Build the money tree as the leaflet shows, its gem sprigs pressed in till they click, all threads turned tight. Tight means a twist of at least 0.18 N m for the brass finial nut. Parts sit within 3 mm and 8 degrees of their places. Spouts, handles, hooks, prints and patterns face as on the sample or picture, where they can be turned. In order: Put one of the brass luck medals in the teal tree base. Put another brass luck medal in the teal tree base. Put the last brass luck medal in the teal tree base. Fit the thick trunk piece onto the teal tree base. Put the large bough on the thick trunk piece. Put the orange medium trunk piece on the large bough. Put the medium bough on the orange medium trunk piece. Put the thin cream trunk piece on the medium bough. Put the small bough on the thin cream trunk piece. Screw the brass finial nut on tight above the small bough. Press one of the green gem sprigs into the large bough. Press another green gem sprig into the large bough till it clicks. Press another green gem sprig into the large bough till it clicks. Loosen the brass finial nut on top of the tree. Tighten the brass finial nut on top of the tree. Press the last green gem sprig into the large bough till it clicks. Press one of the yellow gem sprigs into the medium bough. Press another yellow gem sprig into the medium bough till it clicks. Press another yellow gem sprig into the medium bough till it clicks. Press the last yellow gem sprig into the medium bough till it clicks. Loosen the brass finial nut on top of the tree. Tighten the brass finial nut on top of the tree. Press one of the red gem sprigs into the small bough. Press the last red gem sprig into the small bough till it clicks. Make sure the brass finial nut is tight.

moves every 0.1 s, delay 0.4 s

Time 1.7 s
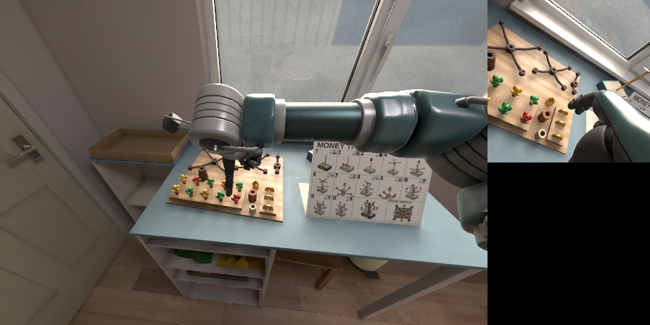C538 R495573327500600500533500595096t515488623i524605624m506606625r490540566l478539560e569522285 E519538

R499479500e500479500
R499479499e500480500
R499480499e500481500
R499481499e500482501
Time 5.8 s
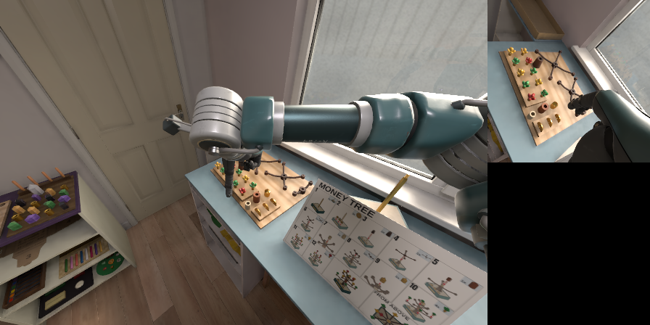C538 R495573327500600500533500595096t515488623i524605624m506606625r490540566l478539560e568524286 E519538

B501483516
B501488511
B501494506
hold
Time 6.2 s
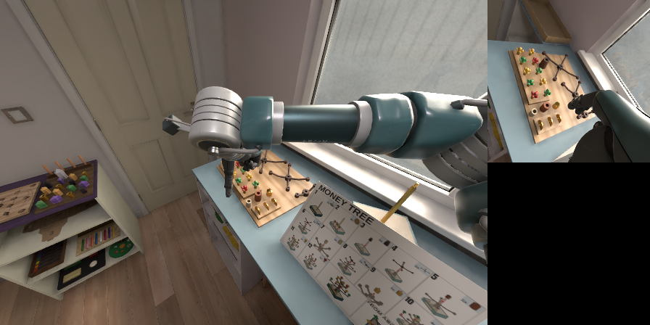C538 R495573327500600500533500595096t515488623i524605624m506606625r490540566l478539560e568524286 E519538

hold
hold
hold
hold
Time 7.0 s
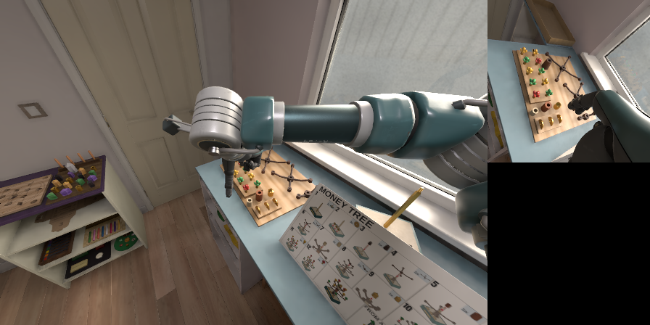C538 R495573327500600500533500595096t515488623i524605624m506606625r490540566l478539560e569524285 E519538

R497501499499501502500
R494503498498501504500
R490506497497502507500e501503501
R486508497496504511500e502502500
R483509496495505514500e503504501
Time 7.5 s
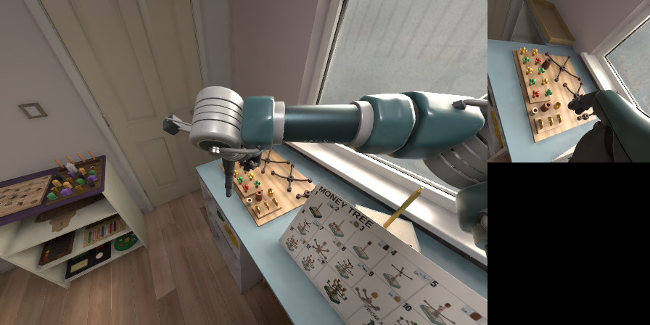C538 R495573327499600500533500594096t515488623i524605624m506606625r490540566l478539560e569524285 E519538

R480509494493507517500e504507502
R476510493491509521500e504508502
R473509493489511524500e504510503
R471507493486513526500e505511503
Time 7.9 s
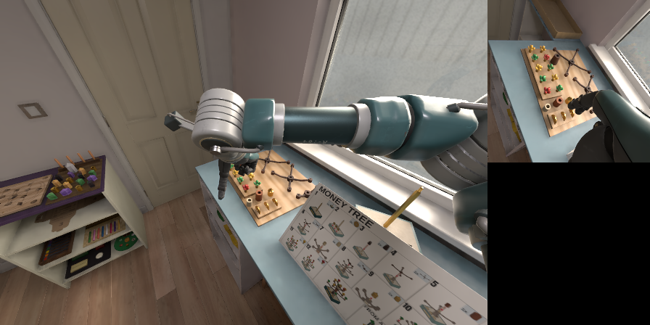C538 R490576326486599495536510593096t515488623i524605624m506606625r490540566l478539560e569525286 E519538

R469504493484516528500e505512503
R467501493481519529500e505513503
R467496495478521531500e505514503
R467491498475524533500e506516503
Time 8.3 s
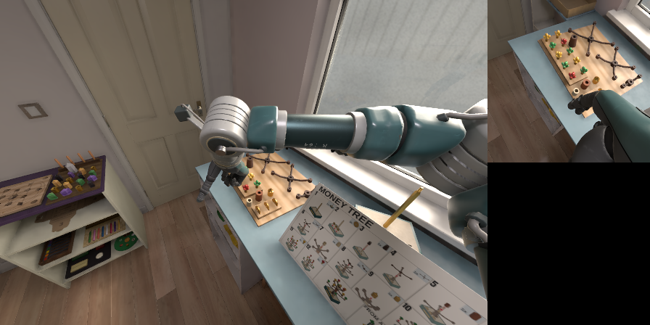C538 R478580323454587485542536583096t515488623i524605624m506606625r490540566l478539560e570528287 E519538

R470486503471527534500e506517503
R473483508468528534500e506519503
R478480514465530535500e506518502
R484479521461531536500e506519502
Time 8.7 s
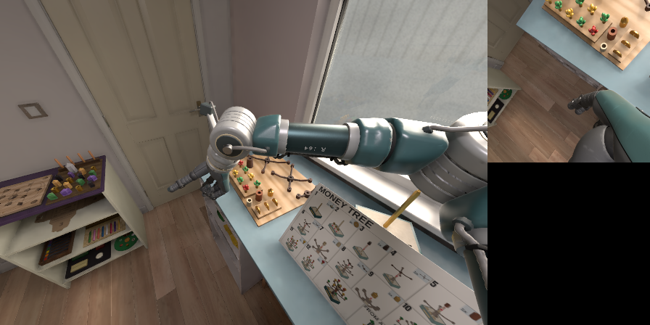C538 R463578321416552483536576554096t515488623i524605624m506606625r490540566l478539560e572533288 E519538

R491479529458532537500e506520502
R499481536455532537500e505520502
R508486542453532538500e506521501
R517492546453532539500e506525501
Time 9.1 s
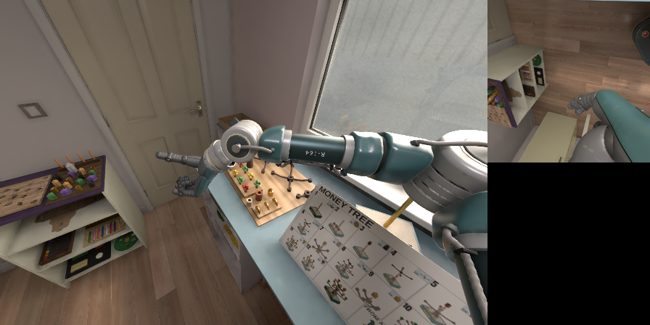C538 R453569325400506507507600505096t515488623i524605624m506606625r490540566l478539560e574539289 E519538

R525500549453532540500
R533508550453532541500
R540516550455532542500
R546521549458533542500
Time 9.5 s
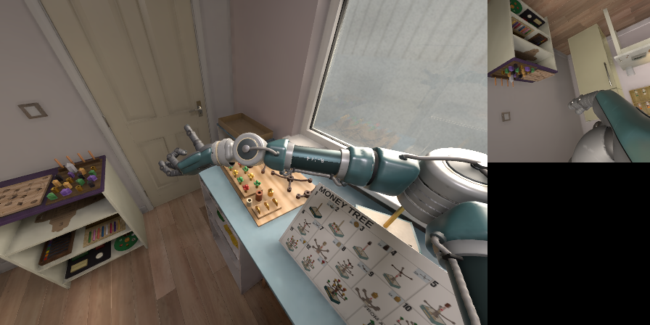C538 R454560346429478566437562453096t515488623i524605624m506606625r490540566l478539560e576547290 E519538

R550526547462535541500e500513501
R553529543467537539500e496499503
R555529536471538536500e494498504
R556533528474539533500e493501504
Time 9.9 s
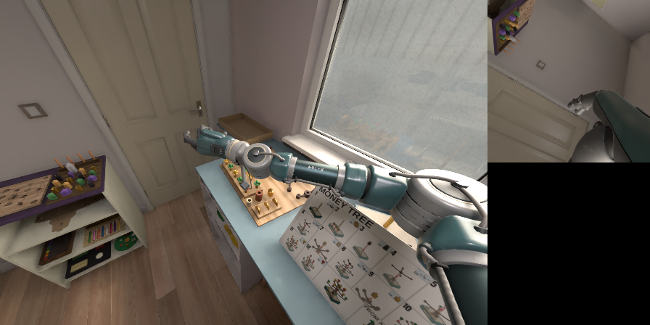C538 R472565369476508597404480478096t515488623i524605624m506606625r490540566l478539560e579557290 E519538

R557534519477540529500e493500504
R555534510479540526500e492499505
R551530501481540524500e491498505
R544523494484539522500
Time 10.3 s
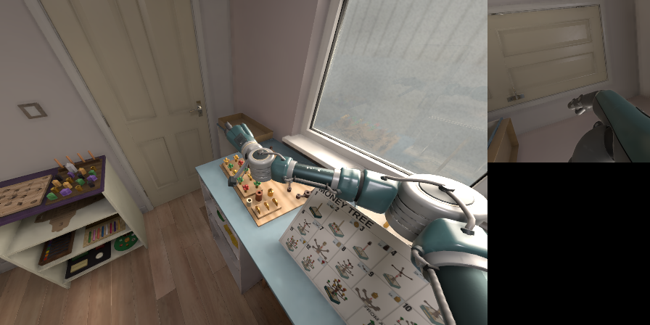C538 R498580387510552585438437547096t515488623i524605624m506606625r490540566l478539560e578560290 E519538

R536515490486536519500
R528508488488533517500
R521502486490530515500
R515499485491526513500
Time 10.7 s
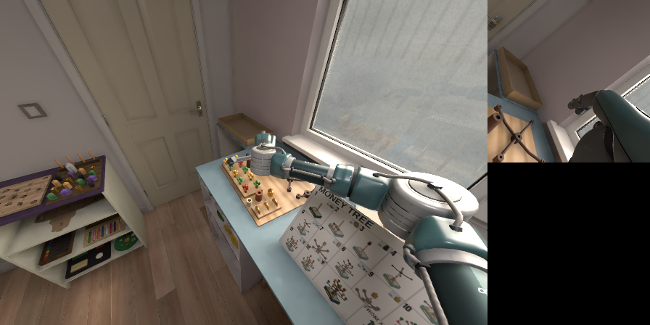C538 R522596389524582552504446584096t515488623i524605624m506606625r490540566l478539560e575560291 E519538

R509496485492523512500
R505495485492521510500
R503495485493519508500
R501495486494516507500
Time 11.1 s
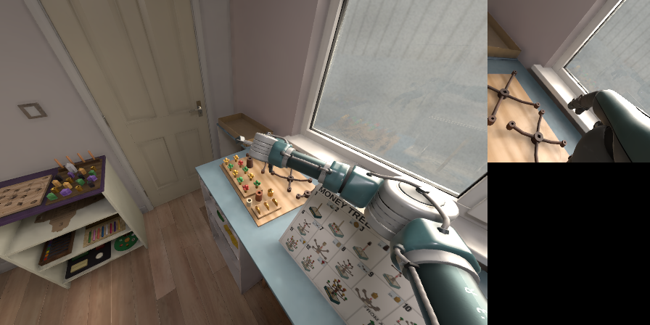C538 R534601383519595525556468577096t515488623i524605624m506606625r490540566l478539560e572564293 E519538

R500495488494513506500
R499496490495510504500
R498496492497507503500
R498497494498505502500
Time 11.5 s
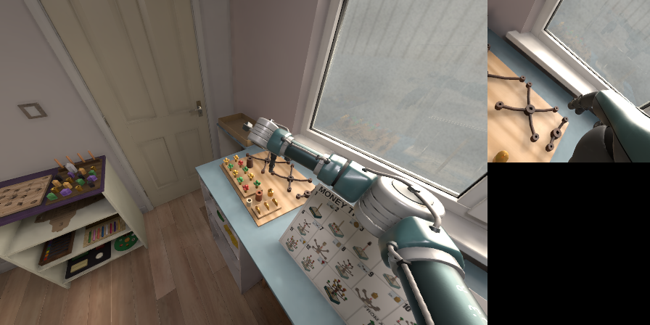C538 R536599376510599510580486558096t515488623i524605624m506606625r490540566l478539560e568565294 E519538

R499498496498503501500
Re503460498
R499499499500500500500
hold
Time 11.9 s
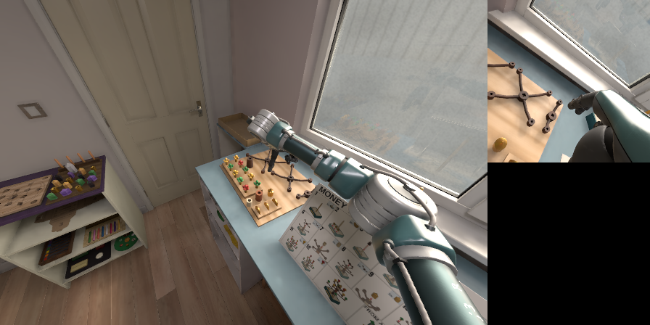C538 R536598372504600503588495547096t515488623i524605624m506606625r490540566l478539560e566564295 E519538

hold
hold
R499500499
R498500498
hold
R498500498
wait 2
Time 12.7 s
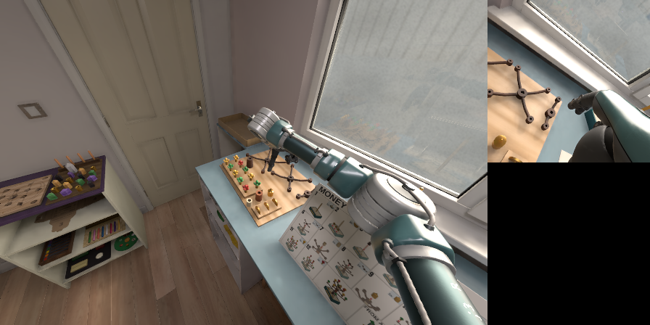C538 R536597371503600502589497546096t515488623i524605624m506606625r490540566l478539560e565564295 E519538

hold
R499510499t500505501i500491501m500494500e500502500
R499524499t500511501i500486501m500489500e502504499
R499539499t500511501i500486501m500488500e501512499
R499548499t500513500i500489500m500488500
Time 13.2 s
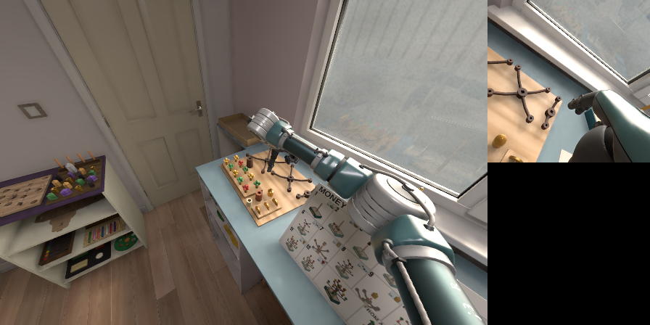C538 R536598371503600502589497546096t515488623i524605624m506606625r490540566l478539560e565564295 E519538

R499553498t500512500i500489500m500488500
R499554498t500513500i500489500m500488500
R498554499t500513500i500489500m500488500
R498552499t500512500i500488500m500488500e492524496
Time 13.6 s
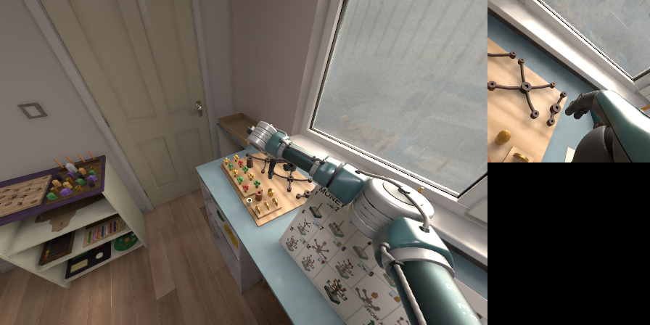C538 R536607371503600501589497546082t515497624i524592626m506597625r490540566l478539560e566567295 E519538

R499542498t500510500i500495500m500488500e493518497
R499529498t500509500i500494500m500495500e494513498
R498515499t500502500m500495500
Rt500503500
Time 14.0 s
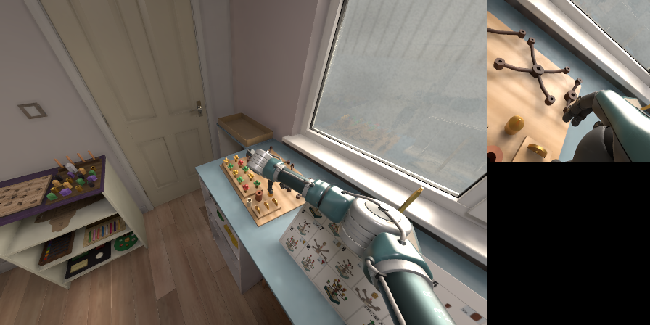C538 R536634371503600501589497546050t515514624i524578626m506580625r490540566l478539560e564580293 E519538

R499499499i500497499m500497499
Rt501510498i500494498m500495498r500501498l501500498
Rt500501500i500499500m500499500r500501500l501500500
Ri500502501m500501501
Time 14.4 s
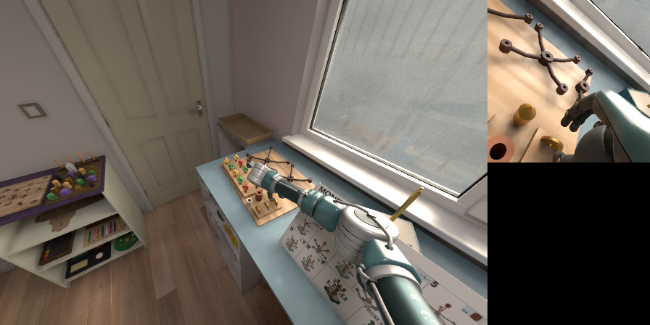C538 R536645371503600501589497546033t515522624i524570626m506571625r490540566l478539560e562585292 E519538

R500498499i500503501r500500501l500500501
R500498500
hold
hold
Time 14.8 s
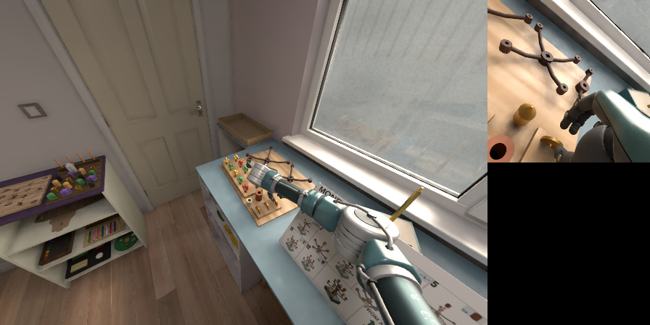C538 R536645371503600502589497546024t516528623i524566624m506567624r490540565l479539559e562585292 E519538

hold
R498502499t500506500i500495500m500495500
R497506500
R497509500501499499500i500495500m500495500
R497510500t500505500i500495500m500495500
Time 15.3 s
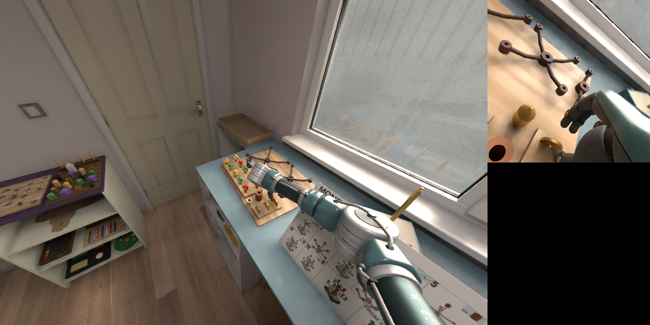C538 R536645371503600501589497546030t515524624i524569625m506569625r490540566l479539560e562585292 E519538

R497509499t500504500i500495500m500495500
R498506499t500504500i500495500m500495500
R499503499t500504500i500494500m500495500
Rt500504500i500494500m500495500
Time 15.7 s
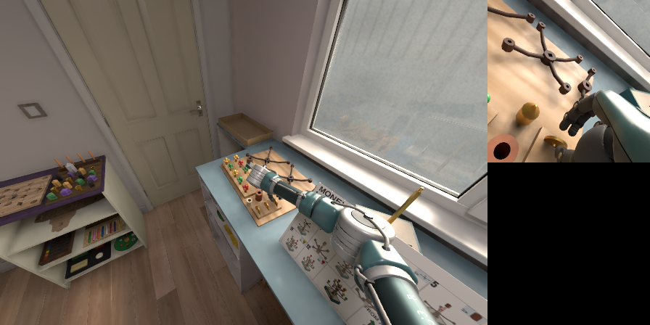C538 R535647372504600502589496546019t515530624i524564625m506564625r490540566l479539560e561586292 E519538

Rt500505500i500494500m500494500
R499500499t500505500i500494500m500494500
Rt500505500m500495500
Rt500504498i499497498m500499498
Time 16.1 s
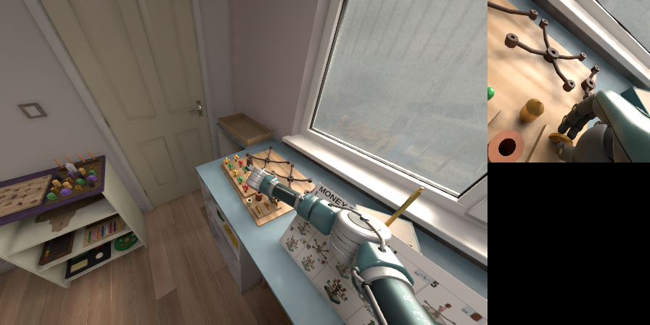C538 R535650372504600502589496546008t515535624i524557626m506558626r490540566l479539560e560588292 E519538

R499499499t501510496i498495497m500497497r500500498l500500498
R499491499t502517493i497492496m500494496r500500497l501500497
R500480499t502520492i498490496m499491496
R503466499501499501500t502518493r500500497l501501497
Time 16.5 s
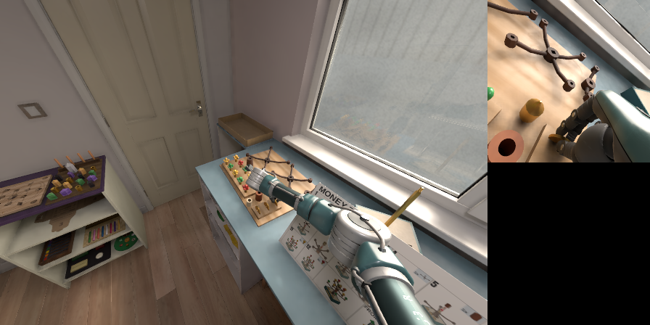C538 R535650372504600502589496546001t515537625i524553627m506553626r490540566l479539560e560588292 E519538

R509457498502497502500t502518493i498489496r500500497e522480499
R521456497502496503500l500500498e532478494
R532460496503496503500r500500497l500500498e538481489
R542468496503495504500e543486482
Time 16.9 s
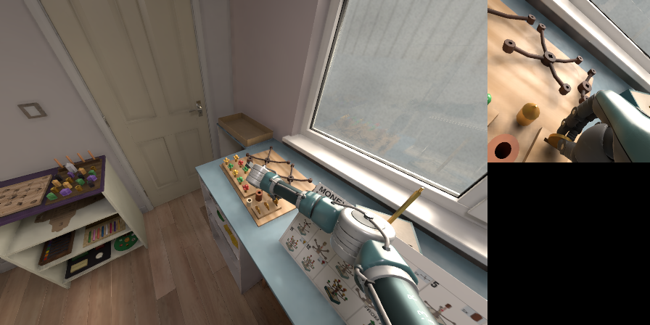C538 R535646372504600502589496546000t515539624i524553626m506554625r490540563l479539557e561586292 E519538

R547474495503495504500m500491495r500501497l500501498e543489478
R550478495503495504500e541490475
R550478495504495504500e539491472
R549479495504494504500r500501498l500501498e535491472
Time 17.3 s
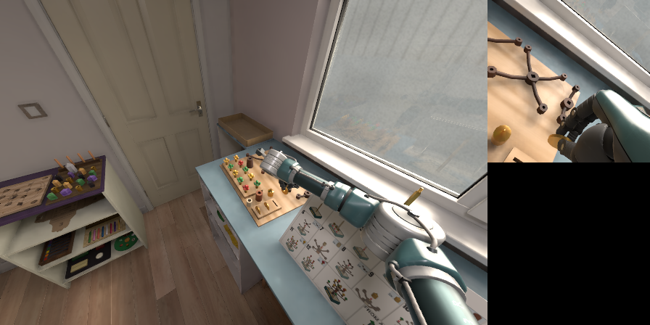C538 R546627371499600507586497552000t515539624i524552626m505553625r490540560l479540554e575578289 E519538

R549479495504494503500
R549478493504495503500
R548478490504495504500m500492496r499501499
R547479484504494504500
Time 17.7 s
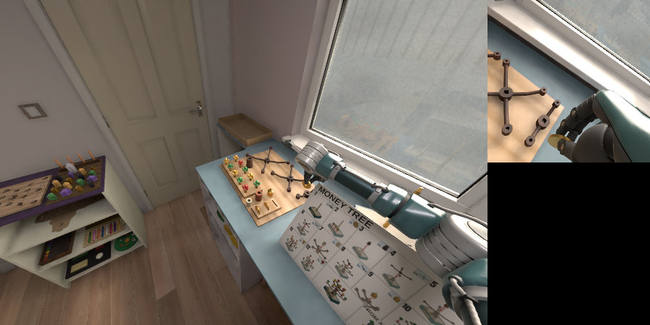C538 R568617369492599512581499558000t515539624i524552626m506553625r490541558l479541553e593574278 E519538

R545478478504494504500e526493461
R541478471504494504500e524493459
R537478467504494504500e522494455
R535479465504494505500e519494454
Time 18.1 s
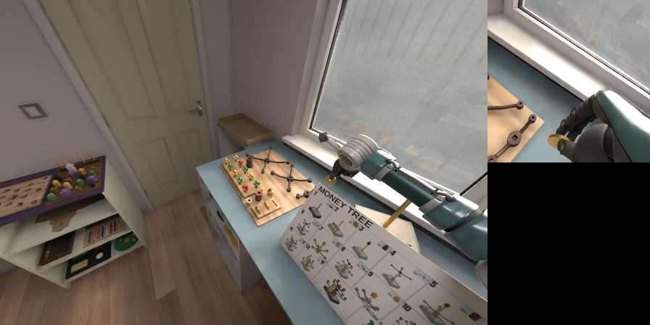C538 R586609367486598516577500564000t515539624i524552626m506553625r490542556l478541551e605571265 E519538

R535478464504494505500
R536479464504494504500
R535480464504494504500t503519492r500501500
R536482464504495504500
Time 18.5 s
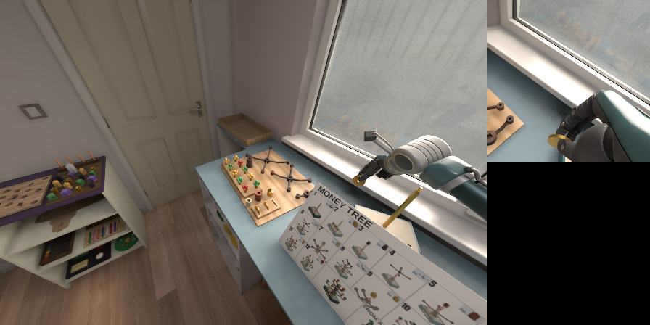C538 R607598354478595521570500572000t515539624i524552626m507553625r490542556l478541551e616568247 E519538

R535488464504495504500
R529509469503494504500
R521531477503494504500
R510547488503494504500
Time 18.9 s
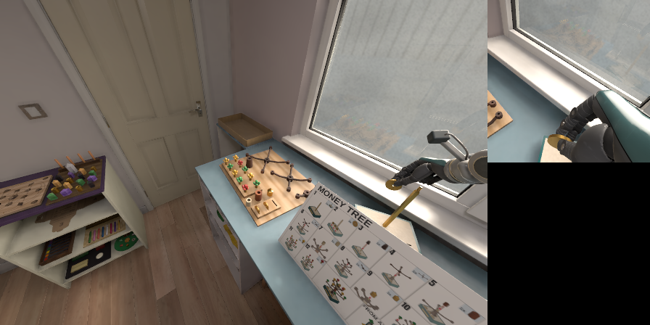C538 R622589338470592525563499578000t515539624i525552626m507553625r490543556l478541551e621565228 E519538

R503553496504495504500
R499555499504495503500e499511499
R498554498503495503500
R499553498503496503500
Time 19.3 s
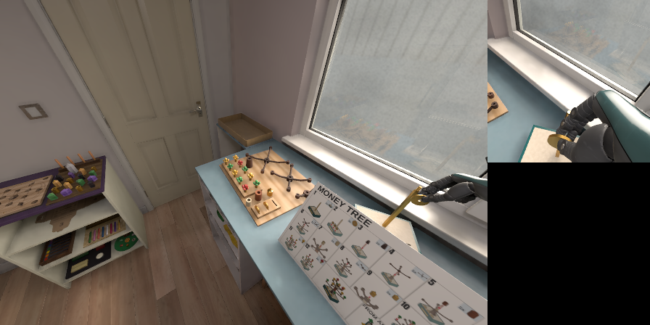C538 R634596327462589527556499583000t515539624i525552626m507553625r490543556l478541551e622566214 E519538

R499552498503496503500
R498542498502497502500t504518493i496489495m499491495
R498529499502498501500
R498514499
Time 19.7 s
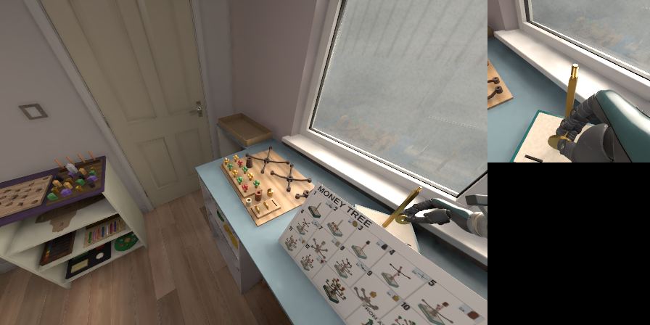C538 R634620327455585528549497587000t515539624i525552626m507553625r490543556l478541551e621571212 E519538

hold
hold
hold
hold
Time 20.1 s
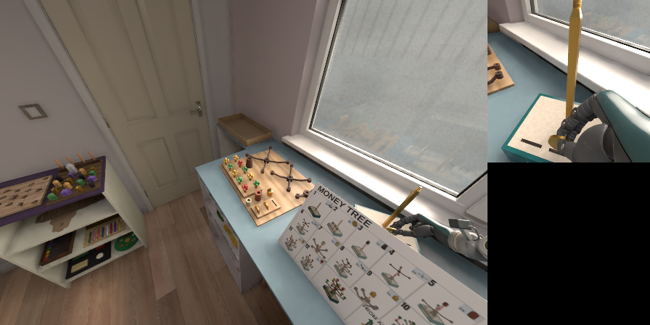C538 R634637327451582529546496589000t516539624i523553626m507553625r490543556l478541551e620579215 E519538

hold
R497498500
hold
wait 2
R498501499500503499500
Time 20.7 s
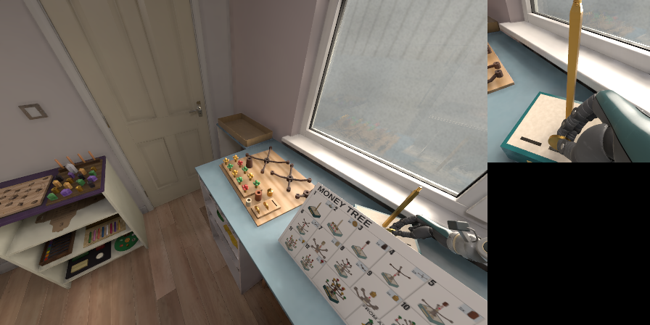C538 R634637327451582529546496589000t516539624i523553626m507553625r490543556l478541551e620580215 E519538

R498503499500505499500
R498504499500504500500
R498504499
R498506499
R498507499
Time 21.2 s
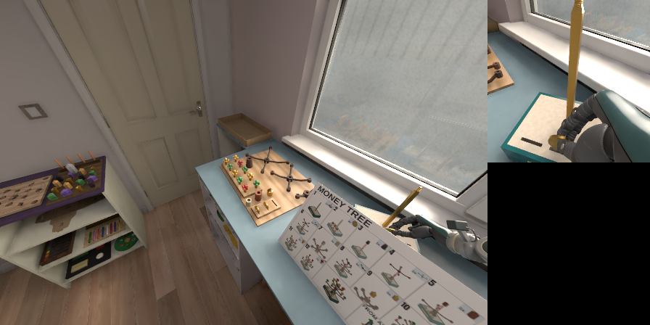C538 R634637327452583530548496588000t516539624i523553626m507553625r490543556l478541551e620579215 E519538

R498507500
R498507500
hold
hold
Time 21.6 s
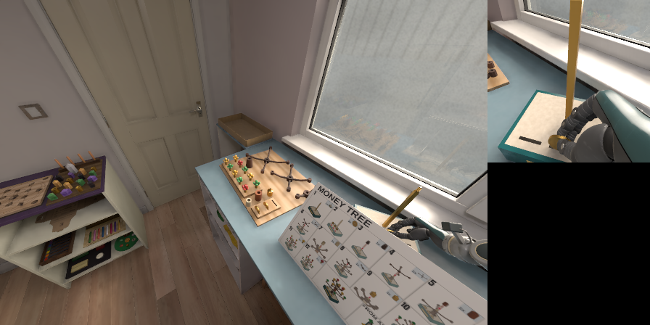C538 R634639327453583532551496586000t516539624i523553626m507553625r490543556l478541551e620580215 E519538

R499499499
hold
R498499499t502514495i499492497m499494497
Rt500505499i500497499m499498499
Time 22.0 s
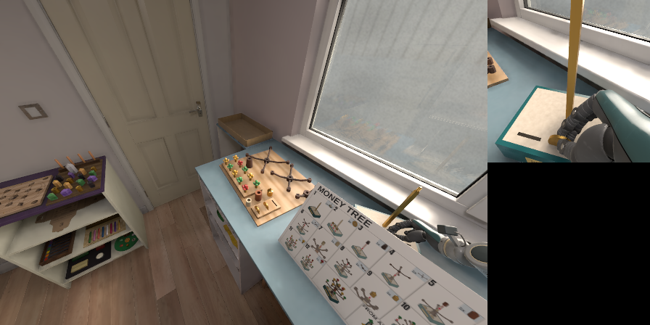C538 R634643327453583532551496586000t516539624i523553626m507553625r490543556l478541551e619581215 E519538

Rt500499500i500501500m500501500
Rt500499500m500501500
Rt500498500i499502500m501502500
Rt500498500i499502500m500502500
Rt500495500i500506500m500506500r500499501l500499501
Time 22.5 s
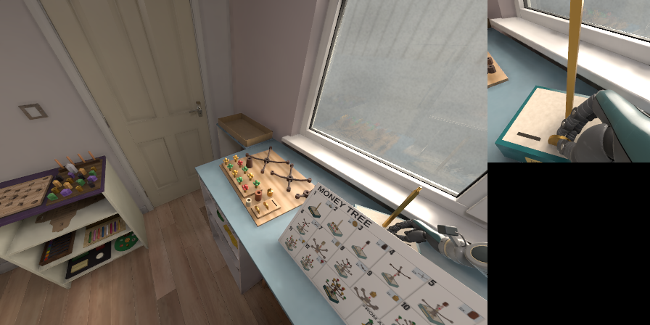C538 R634643327453583532551496586000t516538624i524553626m507553625r490543556l478541551e619581215 E519538

Rt500496500r500500503l501498503
Rt500498500r500499504l501498505
Ri501502500m499501500r500498507
R498497499
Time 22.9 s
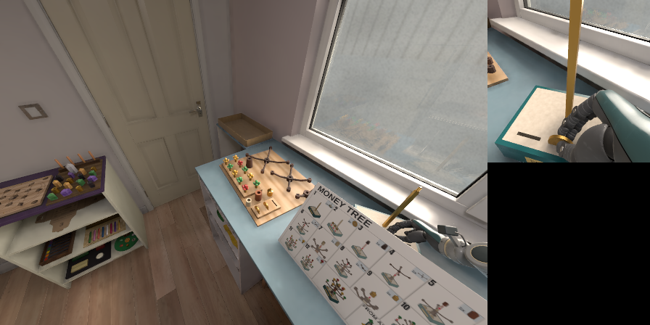C538 R634643327453583532551496586005t515536624i522556626m507556625r490543556l478541551e619581215 E519538

R498490499r500499504l500500502
R499481500r500500502l500500502
R499469500499502499500r500500502
R498459500499503499500l500500502
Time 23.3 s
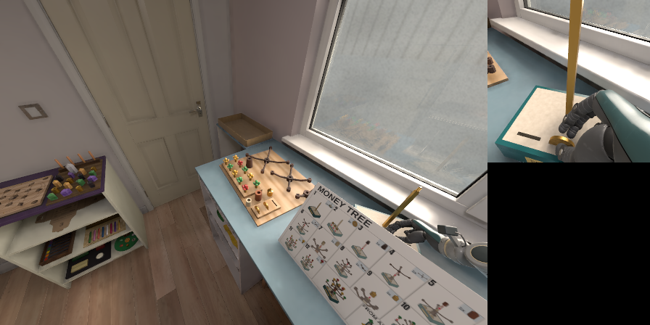C538 R634643327453583532551496586013t515533624i523560626m507561625r490541562l479539556e619581215 E519538

R498454500499503498500e503481493
R497453500499502498500e503481496
R495453501499502499500l501500501
R494456501498503499500
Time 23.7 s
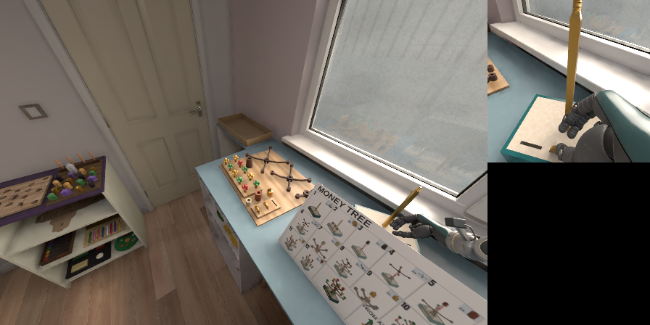C538 R634633327454583532552496585013t516533624i524561626m506561625r490540565l478539558e620578213 E519538

R494465501
R495476501499502499500
R497488500
hold
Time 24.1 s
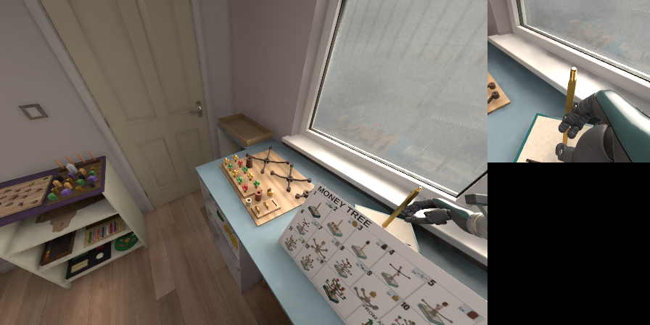C538 R633614327457585532555496583013t516533624i524561626m506561625r490540566l479539559e621570210 E519538

hold
hold
R495489500t499495500i500505500m500506500
R492476502500502499500t499491500i500508500m500509500
